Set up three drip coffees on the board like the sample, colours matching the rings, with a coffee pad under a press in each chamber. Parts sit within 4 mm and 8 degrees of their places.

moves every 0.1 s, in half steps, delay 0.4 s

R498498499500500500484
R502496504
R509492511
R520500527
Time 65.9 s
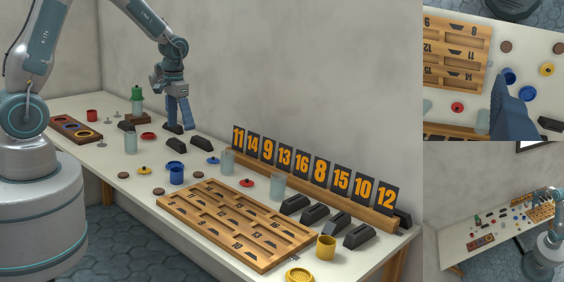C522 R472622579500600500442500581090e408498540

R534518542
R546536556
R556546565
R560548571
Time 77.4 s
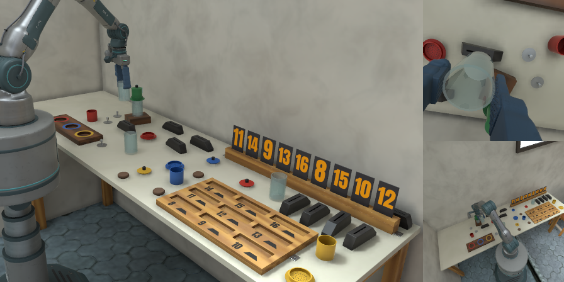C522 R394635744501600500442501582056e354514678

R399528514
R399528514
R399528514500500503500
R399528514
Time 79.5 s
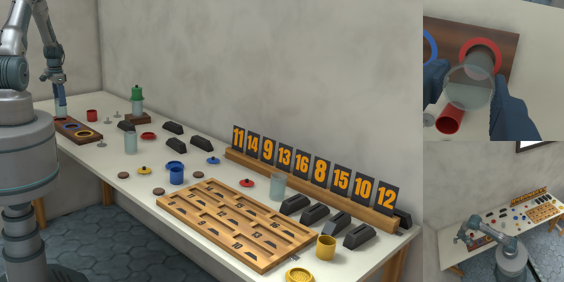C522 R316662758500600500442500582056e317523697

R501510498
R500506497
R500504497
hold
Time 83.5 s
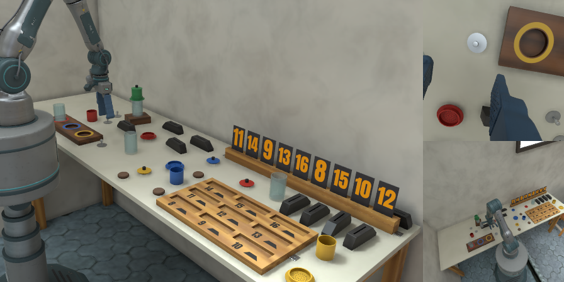C522 R386655698499600501442499582074e355507665

R574504442
R559504451
R539510469
R522514483
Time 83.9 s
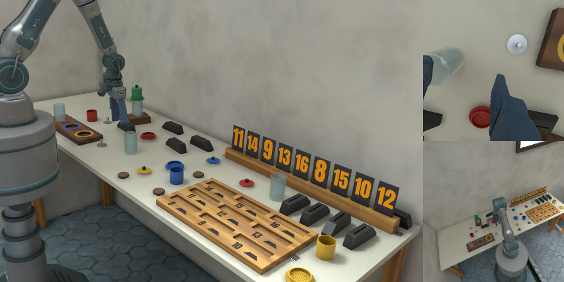C522 R404656684499600501442499582074e365508657

R507510493
hold
hold
hold
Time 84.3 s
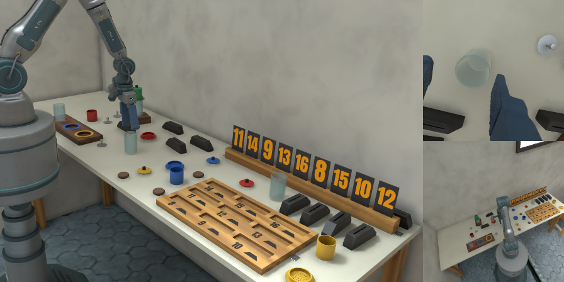C522 R415658675499600501442499582074e373511652

hold
hold
R499498502
hold
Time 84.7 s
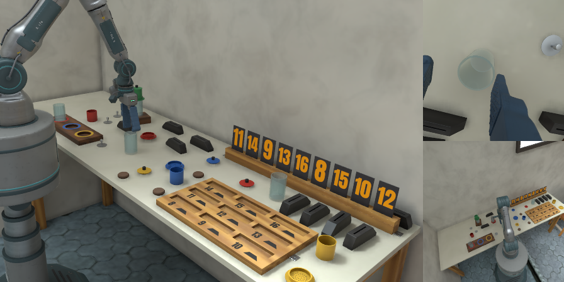C522 R415659674500600500442500582074e375512652

hold
R497498500
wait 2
R496506499
R493516500
R496534499
R498546499
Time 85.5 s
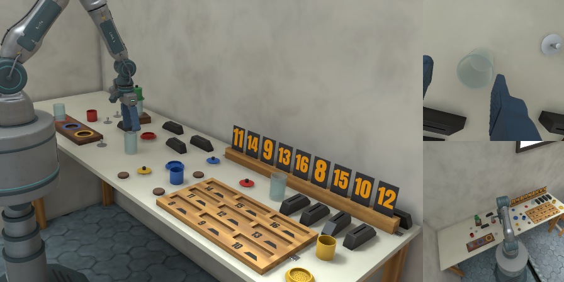C522 R415659675500600500442500582074e374512652

R498544499
R497532500
R497516500
R498502499
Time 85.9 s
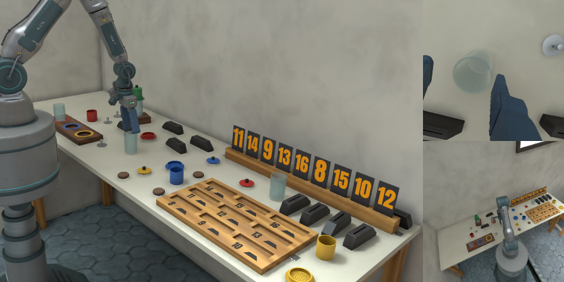C522 R415663675500600500442500582074e377514654

hold
hold
R498498499500500500478
hold
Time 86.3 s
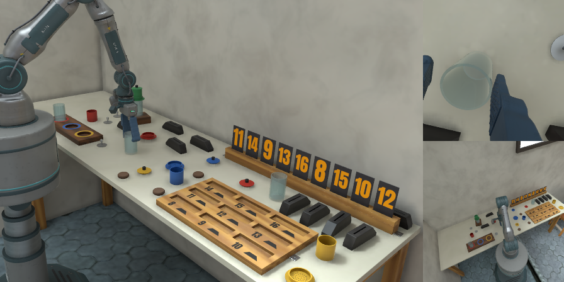C522 R415671675500600500442500582074e382519657

hold
hold
hold
hold
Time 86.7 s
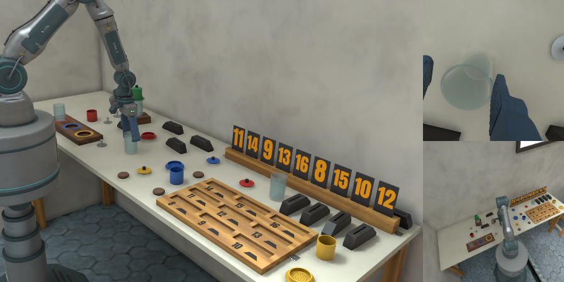C522 R415671675500600500442500582074e382519656

R498486499500500500495
R497472500
R493454503
R484438508
R465428524
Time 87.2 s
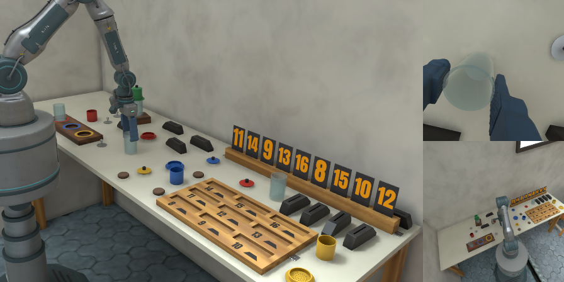C522 R415671675500600500442500582057e382519656

R444428541
R424444554
R414462561
R409478565
